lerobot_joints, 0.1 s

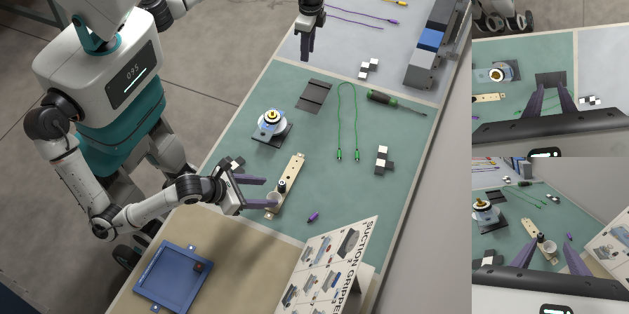R joints 34 16 -22 104 -131 78 -17, 575 -41 94, 49 62 -61, 79 -62 0, 68. L joints 104 63 -86 85 -85 106 -152, 476 419 186, 0 0 -100, -10 100 0, 35. Torso joints 355. Base. Camera 906 -639 1243, -33 47 -82, 86 50 -6
{"right_j1.pos": 33.9, "right_j2.pos": 16.4, "right_j3.pos": -21.6, "right_j4.pos": 104.1, "right_j5.pos": -131.1, "right_j6.pos": 77.7, "right_j7.pos": -16.5, "right_grip.pos": 53, "left_j1.pos": 103.7, "left_j2.pos": 63.4, "left_j3.pos": -86.2, "left_j4.pos": 84.9, "left_j5.pos": -85.5, "left_j6.pos": 106.3, "left_j7.pos": -152.0, "left_grip.pos": 27, "t1.pos": 354.9, "forward.pos": 0.0, "left.pos": 0.0, "turn_left.pos": 0.0}

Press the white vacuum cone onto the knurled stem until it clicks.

{"right_j1.pos": 33.4, "right_j2.pos": 16.4, "right_j3.pos": -21.6, "right_j4.pos": 104.0, "right_j5.pos": -131.2, "right_j6.pos": 76.8, "right_j7.pos": -17.0, "right_grip.pos": 48, "left_j1.pos": 103.7, "left_j2.pos": 63.4, "left_j3.pos": -86.2, "left_j4.pos": 84.9, "left_j5.pos": -85.5, "left_j6.pos": 106.3, "left_j7.pos": -152.0, "left_grip.pos": 27, "t1.pos": 354.9, "forward.pos": -0.2, "left.pos": 0.0, "turn_left.pos": 0.0}
